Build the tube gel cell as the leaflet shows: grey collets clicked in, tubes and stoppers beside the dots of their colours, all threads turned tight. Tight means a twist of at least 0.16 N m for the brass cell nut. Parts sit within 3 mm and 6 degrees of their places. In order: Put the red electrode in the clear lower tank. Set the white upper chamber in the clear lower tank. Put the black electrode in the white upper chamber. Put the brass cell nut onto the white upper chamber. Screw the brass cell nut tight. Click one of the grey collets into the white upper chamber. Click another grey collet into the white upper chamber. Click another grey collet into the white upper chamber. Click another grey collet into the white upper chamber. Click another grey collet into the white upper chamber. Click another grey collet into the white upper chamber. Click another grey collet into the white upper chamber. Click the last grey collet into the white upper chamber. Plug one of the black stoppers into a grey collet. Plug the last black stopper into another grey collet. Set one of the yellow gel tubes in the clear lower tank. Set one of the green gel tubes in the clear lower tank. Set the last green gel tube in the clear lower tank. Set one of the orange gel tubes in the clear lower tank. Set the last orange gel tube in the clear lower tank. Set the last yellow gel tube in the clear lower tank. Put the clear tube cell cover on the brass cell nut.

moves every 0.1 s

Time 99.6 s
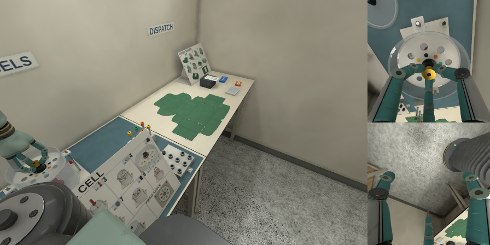C540 R636552228500600500416500554142t500418647i571541647m429541647e620514163 L365618330500600499407500537022t500519646i515491646m483490646e366553261 E533540

L501498499500570500500e501483502
L501498499500571499500
L501498499500571499500e501488502
L501498499500571499500
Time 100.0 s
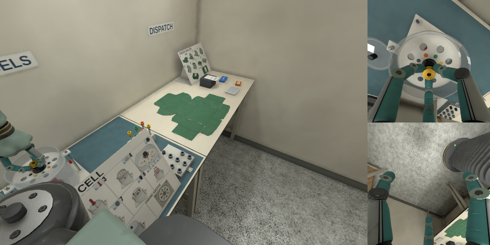C540 R636551228500600500416500554142t500418647i571541647m429541647e620513163 L365617330500600499465501594022t500519646i516491646m483490646e367547262 E533540

L501498499500571500500
L501498499500571500500e502486503
L501498499500570500500
L501498499500570500500e502490502
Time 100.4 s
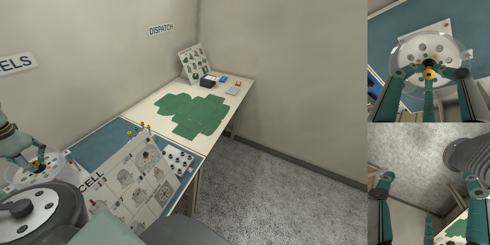C540 R636551228500600500416500554142t500418647i571541647m429541647e620514163 L365618331500600500546501589022t500519646i516491646m483490646e367542263 E533540

L501498498500567500500t500491496i488507493m511507494
L501498498500547500500t500497499i496503498m504502498
Lt500501500i501500500m499500500
L500498498500507500500t500502500i502499500m498499500
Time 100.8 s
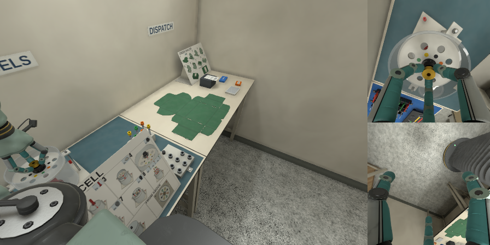C540 R636551228500600500416500554142t500418647i571541647m429541647e619513163 L365617331499600500588501547024t500520646i517490647m482490646e368539263 E533540

L500499498500498500500t500504500i502499500m498499500
L500499498500478500500t500504500i503499500m497498500e499505498
L500499498500457500500m498499500
L499499499500441500500e498512497
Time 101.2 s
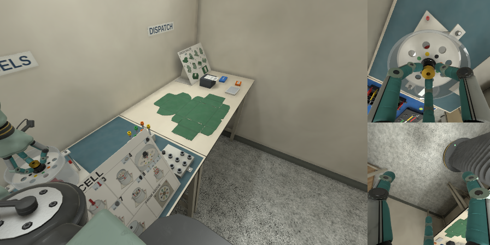C540 R636551228500600500416500554142t500418647i571541647m429541647e619513163 L365617330499600500582501557030t500524646i520489647m480488646e367540263 E533540

L499499499500436500500i502499500
L499499499500434500500m499500500e498514497
L500499499500434500500t500501500m499499500
L500499499501434500500e498515497
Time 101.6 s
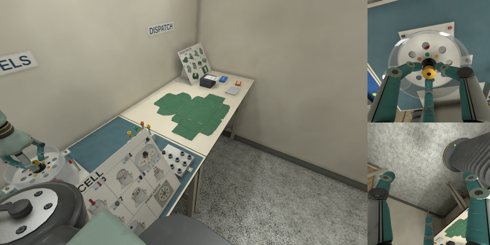C540 R636551228500600500416500554142t500418647i571541647m429541647e619513163 L365617330500600499512501599033t500525646i522488647m479488646e367544262 E533540

L500499499501434500500
L500499499500434500500e499514498
L500499499500433500500
L500499499500433500500e499516499
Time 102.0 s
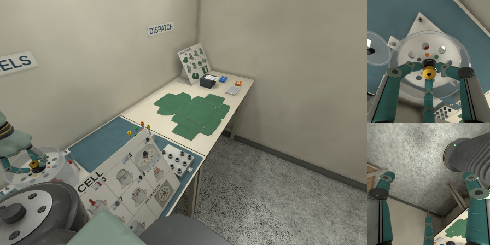C540 R636551228500600500416500554142t500418647i571541647m429541647e619513163 L365617330500600500438501579034t500525646i522488647m478487646e366548261 E533540

L500498499500434501500
L500498499500434500500e499517498
L500499499500434500500
Re501501500 L500499499500434500500e500520499
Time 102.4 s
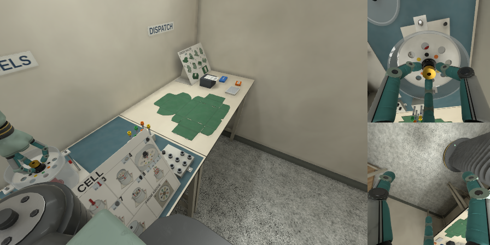C540 R636551228500600500416500554142t500418647i571541647m429541647e619513163 L365617331500600500401500512034t500525646i522488647m478487646e366554261 E533540

L500499498500434500500
L500499499500434500500
L500499499500434500500e501520500
L500499499500434500500
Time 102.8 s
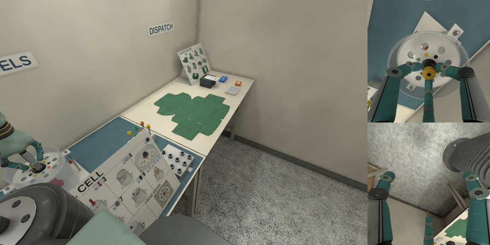C540 R636551228500600500416500554142t500418647i571541647m429541647e620514163 L365618330500600500421500439034t500525646i522488647m478487646e366560261 E533540

L500498499500433500500
L499498499500433500500e502520502
L499499499500437500500
L500499499500456500500
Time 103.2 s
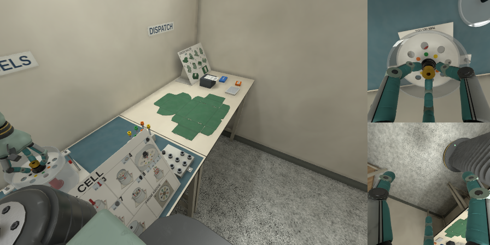C540 R636551228500600500416500554142t500418647i571541647m429541647e619513163 L365617330500600500487500401034t500525646i522488647m478487646e367567261 E533540

L500499499500477500500
hold
Lt500496500i495502499m503502500
Lt500495500i495503499m504502500
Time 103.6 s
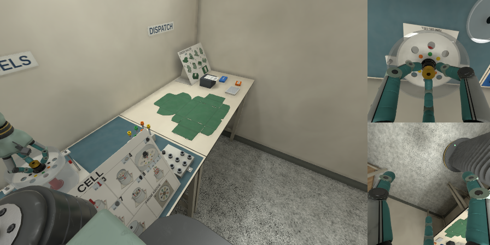C540 R636551228500600500416500554142t500418647i571541647m429541647e619513163 L365617330500600500507500400033t500525646i521488647m479487646e367569261 E533540

Lm504502500
Lt500495500i496502500m504502500
Lt500495500i501500500m504503500
Lt500498499i498501499m502502499
Lt500494497i491505496m508505496
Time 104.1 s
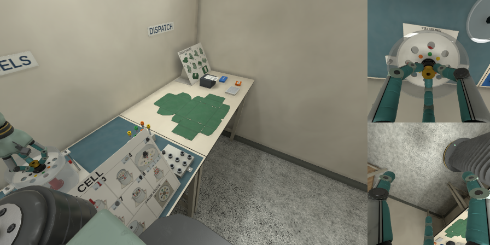C540 R636551228500600500416500554142t500418647i571541647m429541647e619513163 L365617330500600500507500400024t500519647i518490646m483490647e367569262 E533540

Lt500492496i487507494m511507494
Lt500492496
hold
Li489506495m510506495
Lm511506495
Lt500492496i489506494m511506494
hold
L500499499500503500500t500489495i486508492m514508492
L500498498500523500500t500486494i482510490m518510490
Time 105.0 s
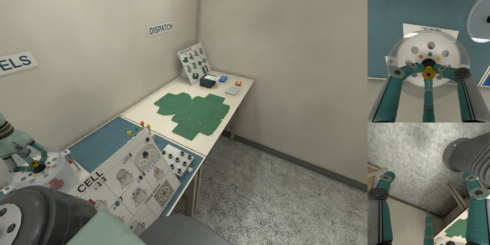C540 R636551228500600500416500554142t500418647i571541647m429541647e619513163 L365618330500600500505500400022t500519646i516491646m484490646e367569261 E533540

L500498498500545500500t500485493i481511489m519511489e498487498
L500498499500562500500i481511489
L500498499501568500500i481512489
L500498499500569500500e499481498
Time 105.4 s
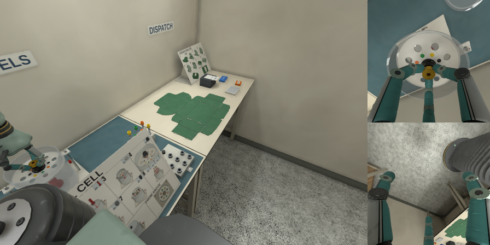C540 R636551228500600500416500554142t500418647i571541647m429541647e619513163 L365617330500600500440500420021t500518646i516490646m483491646e366563261 E533540

L500498499500569500500
L500498499500569500500t500484492i480513488m521510488
L500499499500570500500e499481499
L500498499500570500500
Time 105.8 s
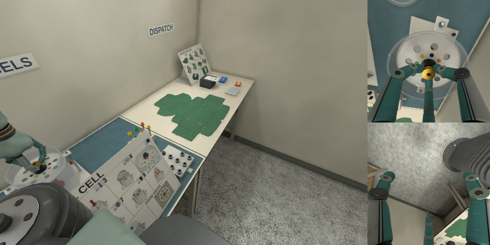C540 R636552228500600500416500554142t500418647i571541647m429541647e620514163 L365619330500600500401500490021t500518646i516490646m483491646e366557261 E533540

L500498499500570500500i480514487m522511487
L500498499500570499500e501481501
L500498499500570499500
L500498498500570500500t500482491i479514486m523511486e501486501
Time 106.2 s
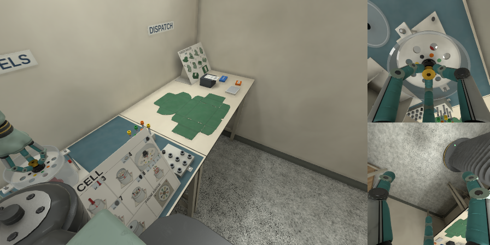C540 R636550228500600500416500554142t500418647i571541647m429541647e619512163 L365616331500600500425501566021t500518646i516491646m484491646e366548261 E533540

L500498498500569500500
L500498498500569500500e501485501
L500498498500569500500
L500498498500570500500e501489502
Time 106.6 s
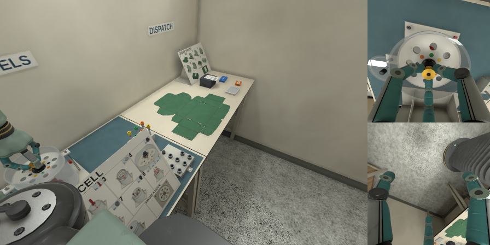C540 R636551228500600500416500554142t500418647i571541647m429541647e619513163 L365617330500600500497500600021t500518646i516491646m484491646e367545262 E533540

L500498498500570500500
L500498498500570500500
L500498498500567500500e502488502
L500498498500554500500
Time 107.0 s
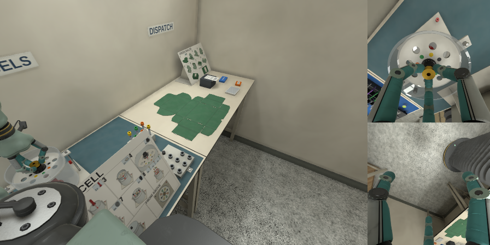C540 R636551228500600500416500554142t500418647i571541647m429541647e620514163 L365618330499600500570501571021t500518646i516491646m484491646e367541263 E533540

L500498498500539500500
L500498498500528500500
L500498498500522500500
L500498498500515500500i479516486m524509486
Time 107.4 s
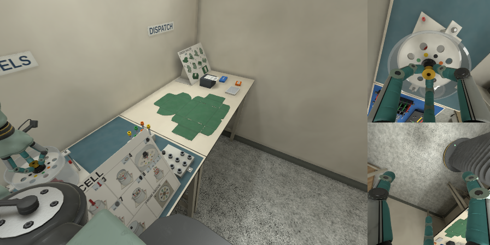C540 R636551228500600500416500554142t500418647i571541647m429541647e620514163 L365618330499600500590501543021t500518646i515489646m483492646e368539263 E533540

hold
hold
Li480517486m525507486
hold
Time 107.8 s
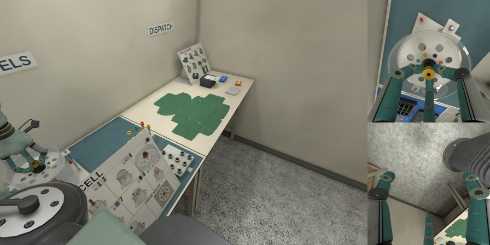C540 R636551228500600500416500554142t500418647i571541647m429541647e619514163 L365618330499600500592500540021t500518646i515489646m483492646e368538263 E533540

L500498498500501500500i481518486m526507486
L500498498500504500500
L500498498500508500500
Le500501499
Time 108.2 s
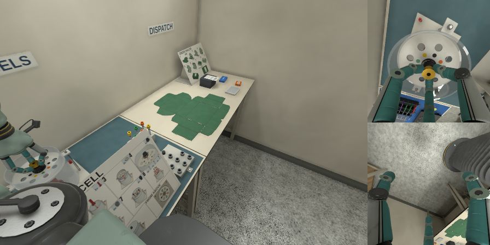C540 R636551228500600500416500554142t500418647i571541647m429541647e620514163 L365618330500600500594500535021t500518646i515489646m483492645e368538263 E533540

L500498498500505500500
hold
Li481519486m525506486
hold
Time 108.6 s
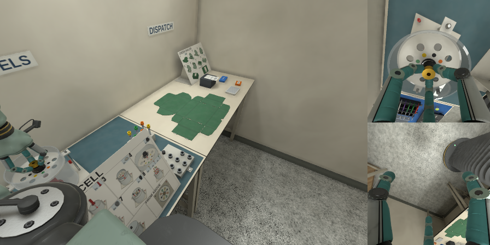C540 R636551228500600500416500554142t500418647i571541647m429541647e619513163 L365617330500600500594500533021t500519646i515490646m484491645e368538263 E533540

L500498498500501500500
L500498498500504500500
L500498498500507500500
L500498498500507500500i481520485
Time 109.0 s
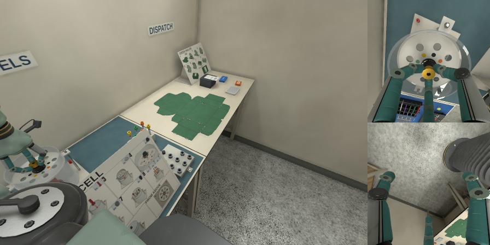C540 R636551228500600500416500554142t500418647i571541647m429541647e619513163 L365617330500600500596500529021t500519646i515490646m484491645e368538263 E533540

hold
hold
hold
L500498498500505500500
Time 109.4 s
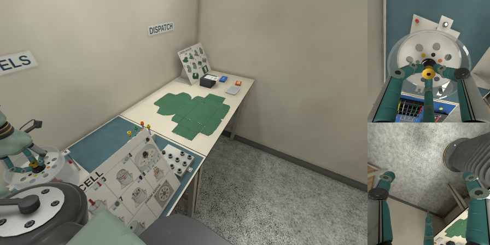C540 R636551228500600500416500554142t500418647i571541647m429541647e619513163 L365617330500600500596500527021t500519646i516491646m484491645e368538263 E533540

L500498498500508500500
hold
hold
L500498498500502500500
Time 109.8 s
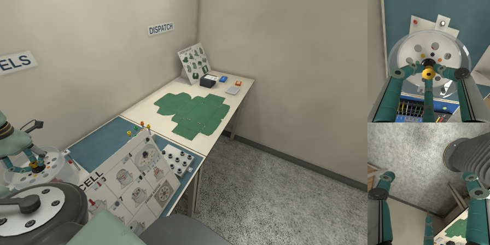C540 R636551228500600500416500554142t500418647i571541647m429541647e619513163 L365617330500600500598500521021t500519646i516491646m484491645e368537263 E533540

hold
hold
L500498498500503500500
L500498498500506500500
hold
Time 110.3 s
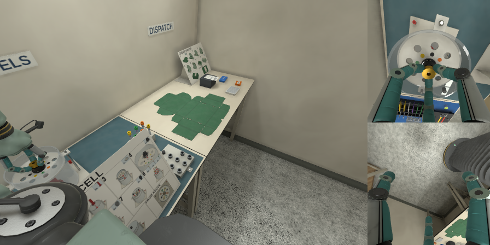C540 R636551228500600500416500554142t500418647i571541647m429541647e619513163 L365617330500600500598500517021t500519646i516491646m484491645e368537263 E533540

hold
Li481520485m525506487
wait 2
L500498498500503500500
L500498498500504500500
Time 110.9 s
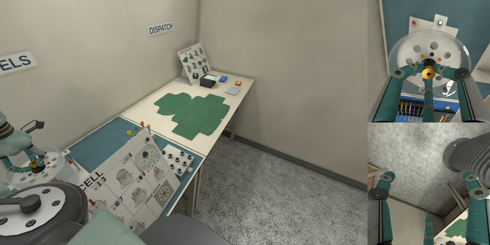C540 R636551228500600500416500554142t500418647i571541647m429541647e619513163 L365617330500600500599500516021t500519646i516491646m484491645e368537263 E533540

hold
hold
hold
L500498498500503500500
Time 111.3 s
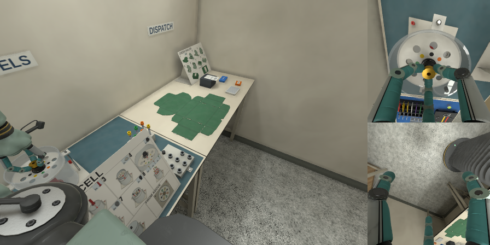C540 R636551228500600500416500554142t500418647i571541647m429541647e619513163 L365617330500600500599500513021t500519646i516491646m484490645e368537264 E533540

L500498498500504500500
L500498498500504500500
hold
hold
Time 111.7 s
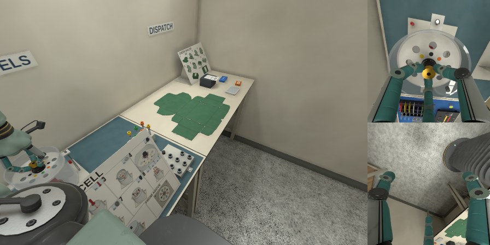C540 R636551228500600500416500554142t500418647i571541647m429541647e619513163 L365617330500600500599500510021t500519646i516491646m485490645e368537264 E533540

hold
L500498498500503500500
L500498498500504500500
L500498499500504500500
hold
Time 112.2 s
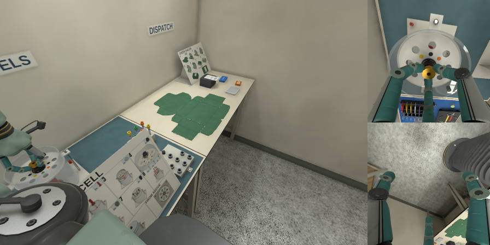C540 R636551228500600500416500554142t500418647i571541647m429541647e619513163 L365617330500600500600500508021t500519646i516491646m485490645e368536264 E533540

hold
hold
L500498498501503500500
L500498498500505500500
Lt500481490m524507487
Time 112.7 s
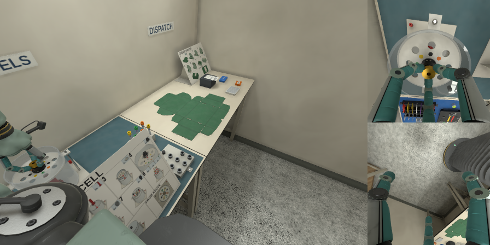C540 R636551228500600500416500554142t500418647i571541647m429541647e619513163 L365617330500600500600500505021t500519646i516491646m484490646e368536264 E533540

L500498498500503500500
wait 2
Lt500486493i485516489m517507491
Lt500495498i495506497m507502498
Lt500501500i501500500m500499500
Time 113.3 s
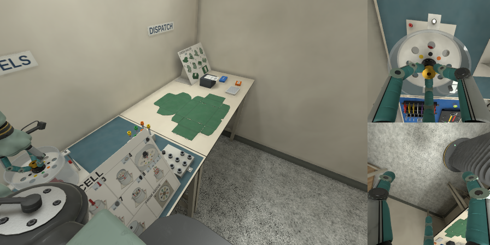C540 R636551228500600500416500554142t500418647i571541647m429541647e619513163 L365617330500600500600500504023t500520646i517490646m483491646e368536264 E533540

Lt500502500i502499500m499498500
Lt500503500i503499500m498498500
Lt500503500i503499500m497497500
Lt500504500i504498500m496498500
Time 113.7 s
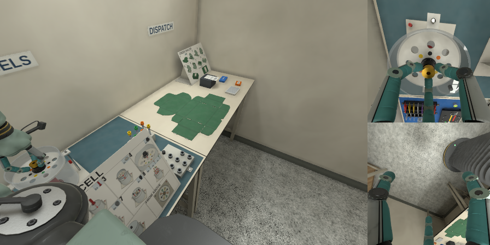C540 R636551228500600500416500554142t500418647i571541647m429541647e619513163 L365617330500600500600500503030t500524646i520489646m481488646e368536264 E533540

Lm496498500
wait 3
L500498499
hold
L500497499
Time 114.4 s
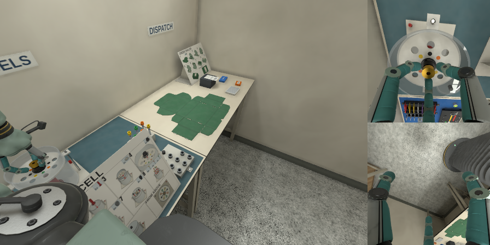C540 R636551228500600500416500554142t500418647i571541647m429541647e619513163 L365617330500600500600500503036t500526646i523487646m478487646e368536264 E533540

L500496499e499503499
L500492499
L500486499
L500478499
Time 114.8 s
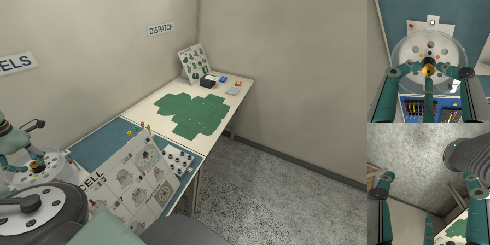C540 R636551228500600500416500554142t500418647i571541647m429541647e620514163 L365615330500600500600500503036t500526646i523487646m478487646e368537263 E533540

L503473501t500496500i497502500m503502500
L513473508500497500500i496502500
L525478517500493500500t500499500i499501500m501501500
L538485528500490500500t500492497i490505496m509505496e502500527
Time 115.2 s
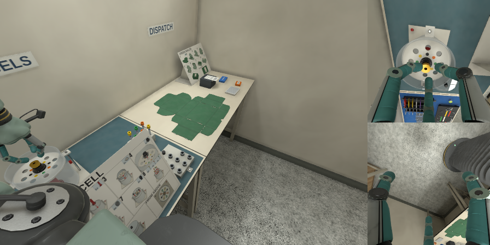C540 R636551228500600500416500554142t500418647i571541647m429541647e620514163 L370606334500600500600500507030t500523646i520489646m480489646e369532265 E533540

L547491535500488500500t500499500i499501500m501501500e502506537
L552495539500487500500t500492497i489506495m510506496e503511544
L554497540500486500500t500503502i503498502m497498502e505513548
L555499539500485500500m497498502e507515549
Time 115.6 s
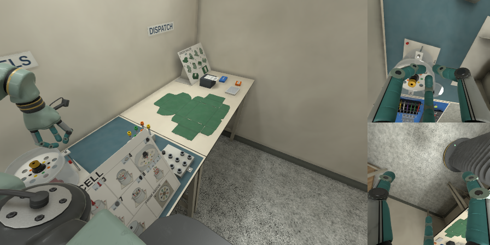C540 R636551228500600500416500554142t500418647i571541647m429541647e619513163 L387605348499600500597501523019t500519646i515492645m485491645e370535278 E533540

L556500537500485500500e510518551
L556500535501485500500e513522552
L557499533501485500500
L559499531501485499500
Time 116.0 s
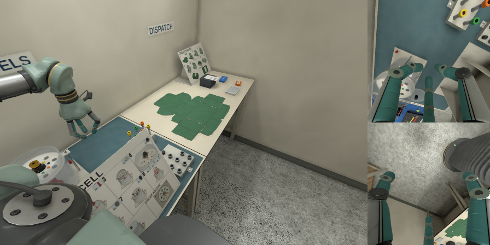C540 R636551228500600500416500554142t500418647i571541647m429541647e619514163 L407605360499600500592501540027t500522647i519489647m481489646e374541296 E533540

L561499528501485499500
L562500525500485500500
L563500523500485500500
L564500519500484500500
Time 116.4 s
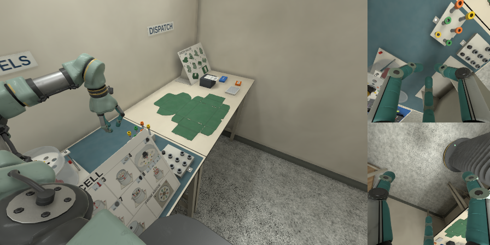C540 R636551227500600500416500554142t500418647i571541647m429541647e619514163 L428605369499600500583501555027t500522647i519489647m481489646e382552314 E533540

L565499516500484500500
L566499512501484500500
L567499510501484500500
L567499506501484500500e548515539
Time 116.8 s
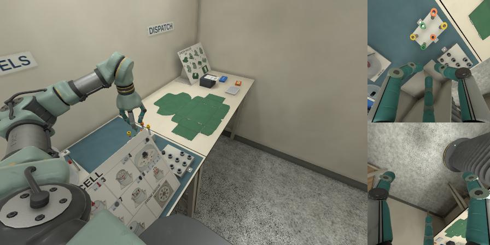C540 R636551227500600500416500554142t500418647i571541647m429541647e619514162 L450606374499600500571501571027t500522647i519489647m481489646e396563329 E533540

L567499503500484500500e547506535
L567499499500484500500e547498532
L567499496500485499500e548498529
L567499492500485499500e549499526
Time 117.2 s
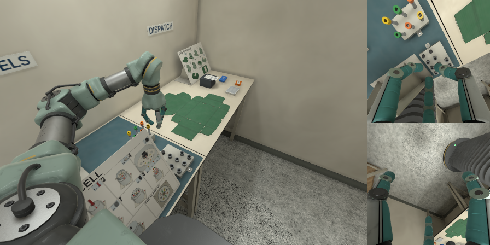C540 R636551227500600500416500554142t500418647i571541647m429541647e619514162 L473606374500600499557501582027t500522647i519489647m481489646e412564341 E533540

L566499489501485499500e551496524
L565499486501484500500e551496521
L565499483500485500500
L564499481500485500500e556500516
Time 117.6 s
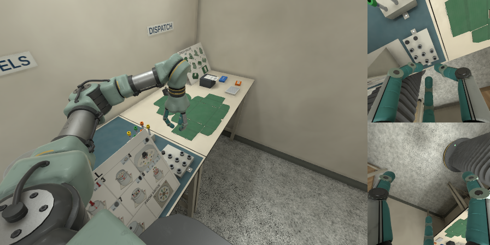C540 R636551227500600500416500554142t500418647i571541647m429541647e619514162 L496606370499600500541501591027t500522647i519489647m481489646e429563348 E533540

L564500478500485499500e557501513
L562500476500485499500e556498510
L562500475500486499500e557498507
L560502474500486500500
